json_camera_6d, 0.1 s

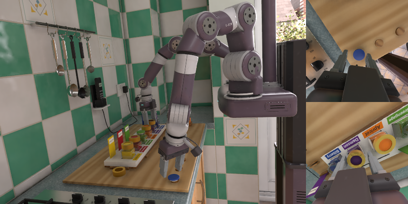R -15 113 1313, 15 98 12, -59 19 -79, 64. L 63 237 810, -8 90 43, 84 -17 52, 57. Base. Camera 443, -10 -98 -18
{"right": {"position": [-0.015, 0.113, 1.313], "rotation": [0.795, -0.043, -0.605, -0.589, 0.186, -0.786], "gripper": 0.064}, "left": {"position": [0.063, 0.237, 0.810], "rotation": [-0.543, -0.397, 0.740, 0.836, -0.174, 0.520], "gripper": 0.057}, "base": [0.000, 0.000, 0.000]}

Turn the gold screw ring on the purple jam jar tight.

{"right": {"position": [-0.015, 0.113, 1.313], "rotation": [0.889, -0.015, -0.458, -0.447, 0.192, -0.874], "gripper": 0.024}, "left": {"position": [0.063, 0.237, 0.810], "rotation": [-0.543, -0.397, 0.740, 0.836, -0.175, 0.520], "gripper": 0.057}, "base": [0.000, 0.000, 0.000]}
